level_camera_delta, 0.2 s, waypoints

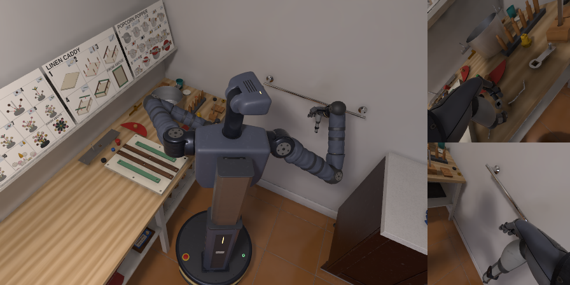R 608 971 1032, 0 100 0, -5 0 100, 96, tips 15 -12 123, 21 106 124, 4 106 125, -13 107 122, -28 104 102. L -31 1201 1075, -1 100 0, 71 0 -70, 32, tips 15 -24 124, 23 -70 125, 6 -71 125, -10 -41 66, -21 -39 60. Base. Camera 2090, 5 75 66, 100 -7 0

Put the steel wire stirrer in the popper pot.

R500500500 L500501500500500500489t500494499i500503500m500502500r500500499l500500499 B500500500
